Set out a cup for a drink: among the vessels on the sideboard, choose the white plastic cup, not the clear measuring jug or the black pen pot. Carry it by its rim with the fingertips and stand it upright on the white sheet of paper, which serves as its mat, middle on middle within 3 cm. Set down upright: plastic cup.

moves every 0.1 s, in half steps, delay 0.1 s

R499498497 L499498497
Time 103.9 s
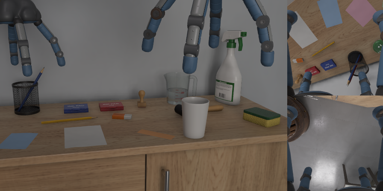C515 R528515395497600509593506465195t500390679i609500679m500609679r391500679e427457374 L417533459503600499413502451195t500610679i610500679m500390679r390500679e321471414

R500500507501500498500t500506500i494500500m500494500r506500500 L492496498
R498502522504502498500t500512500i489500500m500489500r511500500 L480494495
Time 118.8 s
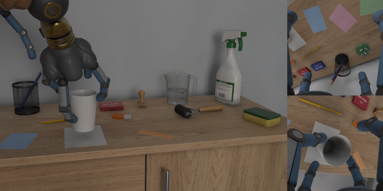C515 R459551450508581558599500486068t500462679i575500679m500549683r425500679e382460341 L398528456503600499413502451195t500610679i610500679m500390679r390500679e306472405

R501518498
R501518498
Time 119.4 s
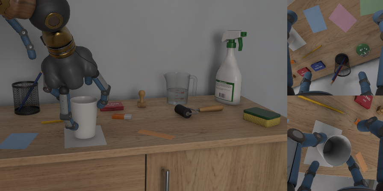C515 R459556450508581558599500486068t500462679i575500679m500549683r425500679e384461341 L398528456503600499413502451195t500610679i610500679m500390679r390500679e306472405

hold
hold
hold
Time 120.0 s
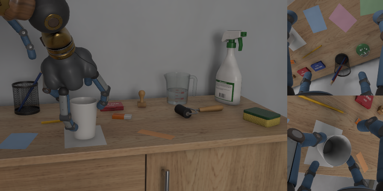C515 R459556450508581558599500486077t500457680i575500679m500553684r425500679e384461341 L398528456503600499413502451195t500610679i610500679m500390679r390500679e306472405

Rt500488503
Rt500492500m500503499
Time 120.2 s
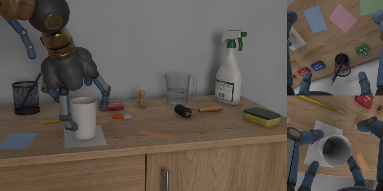C515 R459556450508581558599500486088t500449682i575500679m500557685r425500679e384461341 L398528456503600499413502451195t500610679i610500679m500390679r390500679e306472405

Rt500494499m500503499
Rt500494499m500503499
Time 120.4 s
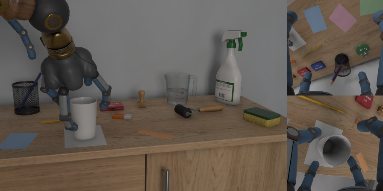C515 R459556450508581558599500486094t500445681i575500679m500558684r425500679e384461341 L398528456503600499413502451195t500610679i610500679m500390679r390500679e306472405

Rt500493500m500503499
Rt500492500m500503499
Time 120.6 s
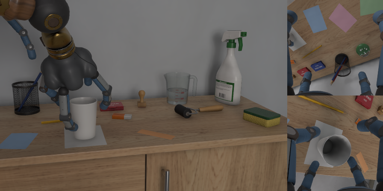C515 R459556450508581558599500486100t500441681i575500679m500560683r425500679e384461341 L398528456503600499413502451195t500610679i610500679m500390679r390500679e306472405

Rt500492500m500503499
Rt500493499m500503499
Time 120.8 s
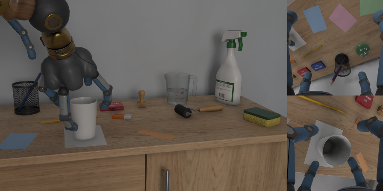C515 R459556450508581558599500486106t500436681i575500679m500562683r425500679e384461341 L398528456503600499413502451195t500610679i610500679m500390679r390500679e306472405

Rt500493499m500503499
Rt500487498m500507498
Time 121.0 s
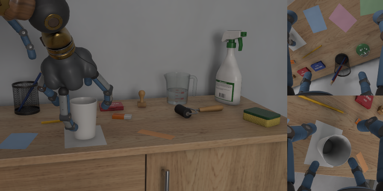C515 R459556450508581558599500486112t500431681i575500679m500563682r425500679e384461341 L398528456503600499413502451195t500610679i610500679m500390679r390500679e306472405

R500490493m500508498
R499480486m500508498
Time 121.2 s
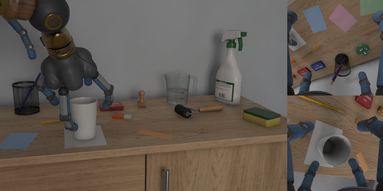C515 R459555450508581558599500486125t500423679i575500679m500568681r425500679e383461341 L398528456503600499413502451195t500610679i610500679m500390679r390500679e306472405

R498468480m500510499e477484503
R499458478m500510499e466470514
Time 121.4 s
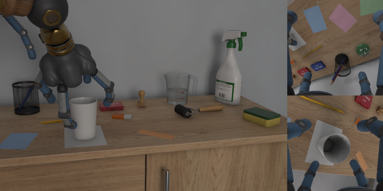C515 R458552448508581558599500486132t500421679i575500679m500573680r425500679e381460340 L398528456503600499413502451195t500610679i610500679m500390679r390500679e306472405

R498446476m500507499e459460522
R498436476e454450531
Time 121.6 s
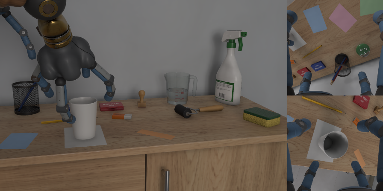C515 R458546445508581558599500486138t500421679i575500679m500578680r425500679e376455342 L398528456503600499413502451195t500610679i610500679m500390679r390500679e306472405

R497428477e457452525
R499424478e463460515
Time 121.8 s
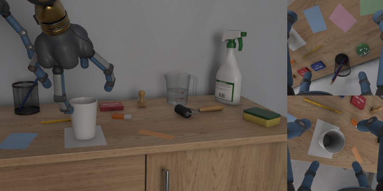C515 R458539443508581558599500486139t500420679i575500679m500579679r425500679e371450344 L398528456503600499413502451195t500610679i610500679m500390679r390500679e306472405

R500430481e466458522
R499442486e471452534
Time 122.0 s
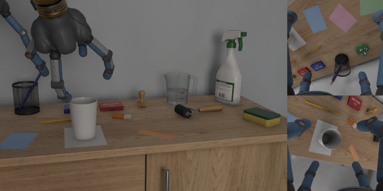C515 R457531441508581558599500486139t500420679i575500679m500579679r425500679e367446346 L398528456503600499413502451195t500610679i610500679m500390679r390500679e306472405

R501458491e481464528
R501472494
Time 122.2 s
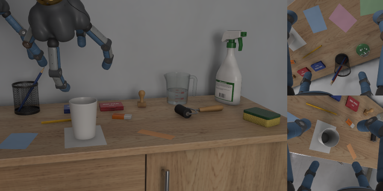C515 R457526440508581558599500486139t500420679i575500679m500579679r425500679e365442349 L398528456503600499413502451195t500610679i610500679m500390679r390500679e306472405

R502484497
hold
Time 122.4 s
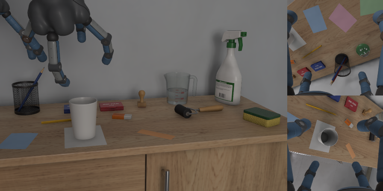C515 R457524440508581558599500486139t500420679i575500679m500579679r425500679e364441349 L398528456503600499413502451195t500610679i610500679m500390679r390500679e306472405

hold
hold
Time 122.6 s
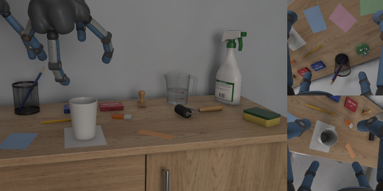C515 R457524440508581558599500486139t500420679i575500679m500579679r425500679e364441349 L398528456503600499413502451195t500610679i610500679m500390679r390500679e306472405

hold
hold
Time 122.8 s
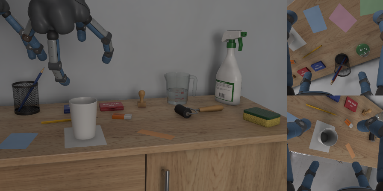C515 R457524440508581558599500486139t500420679i575500679m500579679r425500679e364441349 L398528456503600499413502451195t500610679i610500679m500390679r390500679e306472405

hold
hold
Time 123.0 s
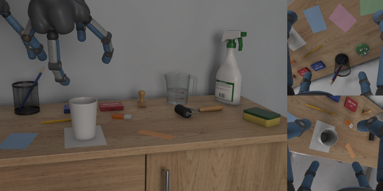C515 R457524440508581558599500486139t500420679i575500679m500579679r425500679e364441349 L398528456503600499413502451195t500610679i610500679m500390679r390500679e306472405

hold
hold
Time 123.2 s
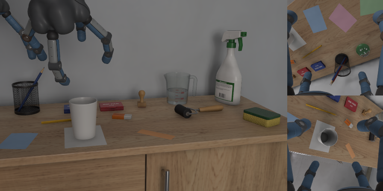C515 R457524440508581558599500486139t500420679i575500679m500579679r425500679e364441349 L398528456503600499413502451195t500610679i610500679m500390679r390500679e306472405

done
